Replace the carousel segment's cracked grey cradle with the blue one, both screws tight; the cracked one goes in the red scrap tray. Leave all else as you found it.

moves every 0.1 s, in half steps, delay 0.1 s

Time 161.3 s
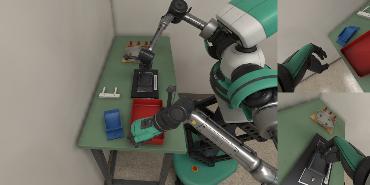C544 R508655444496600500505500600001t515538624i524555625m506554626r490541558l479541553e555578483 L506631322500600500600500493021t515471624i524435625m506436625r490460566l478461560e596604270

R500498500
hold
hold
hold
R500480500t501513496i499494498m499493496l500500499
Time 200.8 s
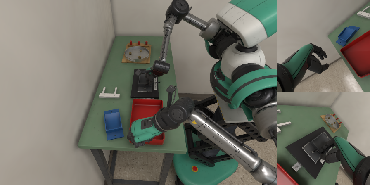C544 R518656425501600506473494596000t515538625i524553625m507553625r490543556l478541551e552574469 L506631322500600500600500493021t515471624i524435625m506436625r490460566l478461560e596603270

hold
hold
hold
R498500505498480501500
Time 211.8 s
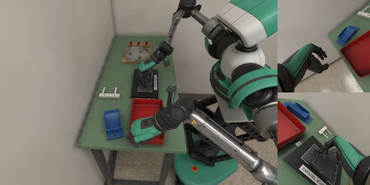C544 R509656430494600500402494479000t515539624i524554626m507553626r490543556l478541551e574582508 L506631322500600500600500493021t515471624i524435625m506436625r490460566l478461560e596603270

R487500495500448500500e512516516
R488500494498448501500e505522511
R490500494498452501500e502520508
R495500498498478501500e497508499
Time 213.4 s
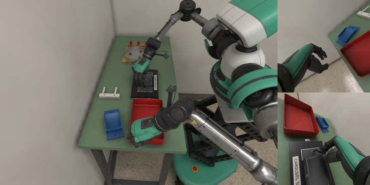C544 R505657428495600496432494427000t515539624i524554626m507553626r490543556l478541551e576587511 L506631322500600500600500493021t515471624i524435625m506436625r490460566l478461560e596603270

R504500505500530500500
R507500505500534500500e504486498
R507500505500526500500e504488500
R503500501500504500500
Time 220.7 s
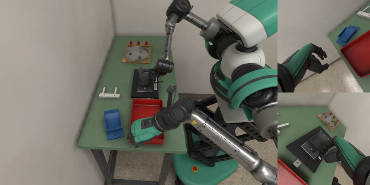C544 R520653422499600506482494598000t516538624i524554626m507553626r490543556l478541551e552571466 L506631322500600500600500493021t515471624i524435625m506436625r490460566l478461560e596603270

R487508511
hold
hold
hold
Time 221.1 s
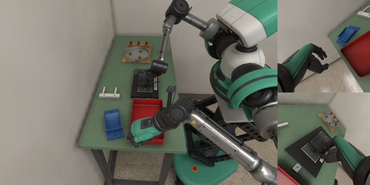C544 R518655424503600507482494598000t516538624i524554626m507553626r490543556l478541551e552573466 L506631322500600500600500493021t515471624i524435625m506436625r490460566l478461560e596603270

R500500500t500515495
hold
hold
hold
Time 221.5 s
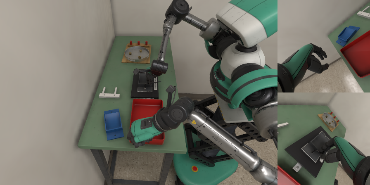C544 R518655424502600507482494598000t515538625i524554626m507553626r490543556l478541551e552573466 L506631322500600500600500493021t515471624i524435625m506436625r490460566l478461560e596603270

R501502502
R500504504
hold
R501502502
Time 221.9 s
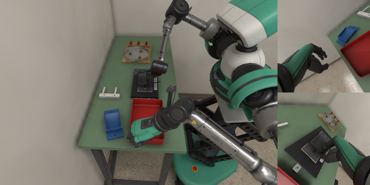C544 R518655425502600507482494598000t515538625i524553626m507553626r490543556l478541551e552574467 L506631322500600500600500493021t515471624i524435625m506436625r490460566l478461560e596603270

R502502499500506500500
R503500496500508500500
R502500499499500498500
R499500503500492500500
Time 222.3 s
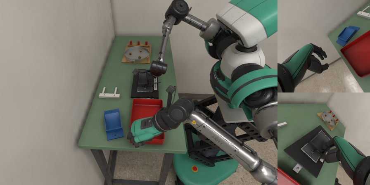C544 R518656424503600506485494599000t515538625i524553626m507553626r490543556l478541551e551574466 L506631322500600500600500493021t515471624i524435625m506436625r490460566l478461560e596603270

R500500500500504500500
R502500495500516500500
R502502499500502500500
R500502504500482500500
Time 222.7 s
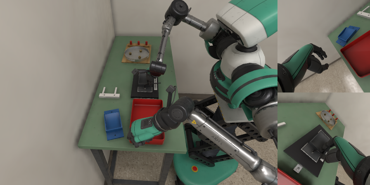C544 R518656424503600506489494599000t515538625i524553626m507553626r490543556l478541551e551575466 L506631322500600500600500493021t515471624i524435625m506436625r490460566l478461560e596603270

R499502503500494500500
R499502498500514500500t502516494i499493497
R499500498500508500500
R498500501500488500500e505490502
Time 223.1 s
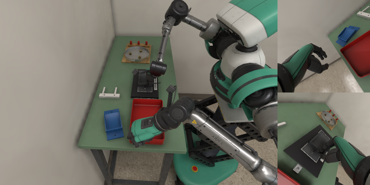C544 R518656424503600506488494599000t515538625i524553625m507553626r490543556l478541551e551575466 L506631322500600500600500493021t515471624i524435625m506436625r490460566l478461560e596603270

R498500505500476500500
R499500507500474500500
R498500505500484500500
hold
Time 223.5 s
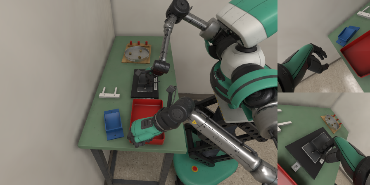C544 R518656425502600507472494596000t515538625i524553625m507553626r490543556l478541551e552573468 L506631322500600500600500493021t515471624i524435625m506436625r490460566l478461560e596603270

hold
hold
hold
R497502504500480500500
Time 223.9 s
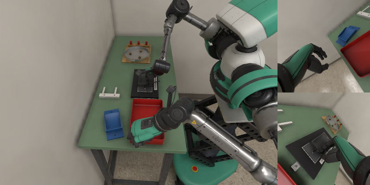C544 R518656425502600507472494596000t515538625i524553625m507553626r490543556l478541551e552573468 L506631322500600500600500493021t515471624i524435625m506436625r490460566l478461560e596603270

R495502509500458500500
R492500515499434503500e525480548
R487500520497416504500e538480568
R484500517497408504500e545488583
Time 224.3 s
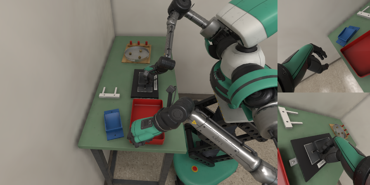C544 R516656428499600506439494579000t515538624i524553625m507553626r490543556l478541551e555571474 L506631322500600500600500493021t515471624i524435625m506436625r490460566l478461560e596603270

R482500513497408504500e550500589
R480500510496408502500t503516494m498491495e553518596
R478500506496408502500e553558610
R477500502496408502500e553580605
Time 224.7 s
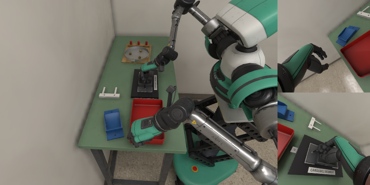C544 R512656430496600502403495522000t515538624i524553625m506553625r490543556l478541551e566571493 L506631322500600500600500493021t515471624i524435625m506436625r490460566l478461560e596603270

R479502502496410502500m500493496e550572580
R479500499496416502500
R481500494498424501500
R485500492497430499500
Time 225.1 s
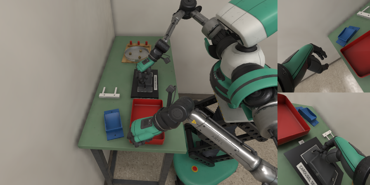C544 R508657430496600497409495459000t516539624i525554625m506553625r490543556l478541551e576584510 L506631322500600500600500493021t515471624i524435625m506436625r490460566l478461560e596603270

R486498489497434499500e495520504
R486498489498436501500e482546504
R488500488498430501500e475570499
R489500486500422500500e465572488
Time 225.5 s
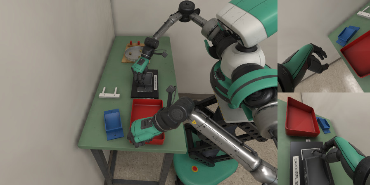C544 R505657427499600495439495421000t516539624i525554625m506553625r490543556l478541551e575589511 L506631322500600500600500493021t515471624i524435625m506436625r490460566l478461560e596603270

R491498482498416501500e450552466
R496498478498410501500e443538452
R499498474498406501500e435526434
R503500474500406500500e433520421
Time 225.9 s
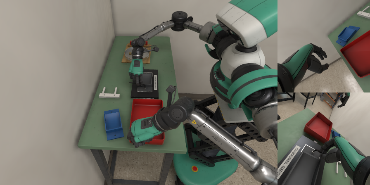C544 R503657423503600494499494400000t516539624i525554626m506553625r490543556l478541551e565601505 L506631322500600500600500493021t515471624i524435625m506436625r490460566l478461560e596603270

R507500474501406502500e438514414
R511500477501406502500e445508409
R515500481503406501500e452502405
R519500484503406501500e458496405
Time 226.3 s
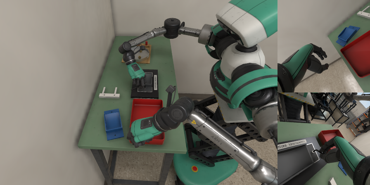C544 R505656418506600496563494423000t516539624i525554626m506553625r490543556l478541551e552604487 L506631322500600500600500493021t515471624i524435625m506436625r490460566l478461560e596603270

R520502486503412501500e471490416
R516502492503432501500e480490436
R512500497502454499500
R505498502502478499500
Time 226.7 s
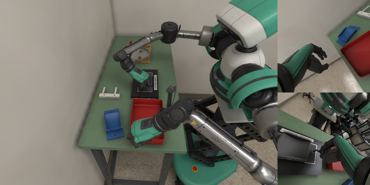C544 R508656416507600500595494469000t516539624i525554625m506553625r490543556l478541551e545603471 L506631321500600500600500493021t515471624i524435625m506436625r490460566l478461560e596604270

hold
hold
R500502500
hold
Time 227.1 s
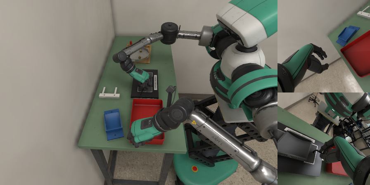C544 R509656416507600501597494475000t515539624i525554625m506553625r490543556l478541551e545603468 L506631322500600500600500493021t515471624i524435625m506436625r490460566l478461560e596603270

R503500501
R503498501
R501494502
R501492502
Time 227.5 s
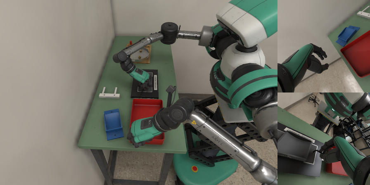C544 R509656416507600501596494475000t515539624i525554625m506553625r490543556l478541551e545603468 L506631322500600500600500493021t515471624i524435625m506436625r490460566l478461560e596603270

R501488502
R500486500500508500500
R494486501500528500500i497491496m499493497
R489490505500554500500e513496545
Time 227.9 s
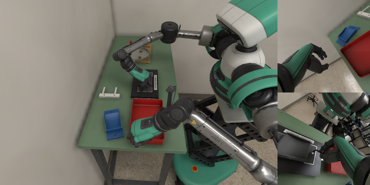C544 R509654416507600501595494470000t516539624i525554625m506553625r490543556l478541551e545602469 L506631322500600500600500493021t515471624i524435625m506436625r490460566l478461560e596603270

R484494512500586500500e525494579
R482494518500608500500e543494606
R486494522498616501500e557492617
R492490524498616501500e571484614
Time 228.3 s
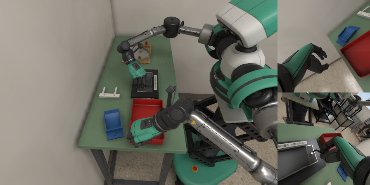C544 R505653418506600498556495418000t515539624i524554625m505554626r490543556l478541551e550601484 L505631322500600500600500493021t515471624i524435625m506436625r490460566l478461560e596603270

R499492525498616501500e579480604
R503494525498612501500e583470589
R508496521497598499500e571464563
R512496516497586499500e558454541
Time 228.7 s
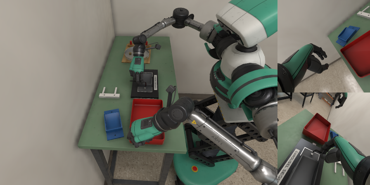C544 R505652424502600495477496403000t515539624i524554625m505554626r490543556l478541551e566596505 L506631322500600500600500493021t515471624i524435625m506436625r490460566l478461560e596603270

R513498514498578501500e546448522
R514498511499572503500e535454512
R518502509500570500500t501515495e523482511
R517500507499570498500e510512511
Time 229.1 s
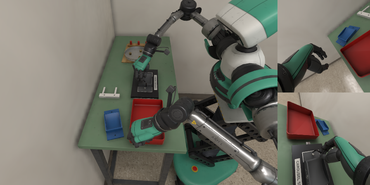C544 R507652426498600494428494431000t515539624i524554625m505554626r490543556l478541551e576586511 L506631322500600500600500493021t515471624i524435625m506436625r490460566l478461560e596604270

R520500508501580497500e494528505
R521500507500590500500
R525502501500598500500
R529498495502608499500
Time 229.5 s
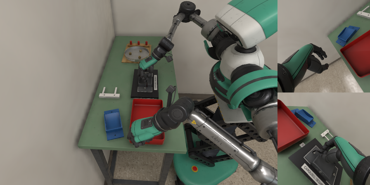C544 R512652428495600496401495485000t515539625i524553625m505554626r490543556l478541551e576590512 L506631322500600500600500493021t515471624i524435625m506436625r490460566l478461560e596604270

R531500490504616498500e410468401
R530500483504618498500e408478383
R529500477503616496500e424470370 Le504496498
R526504472502616495500e447446359
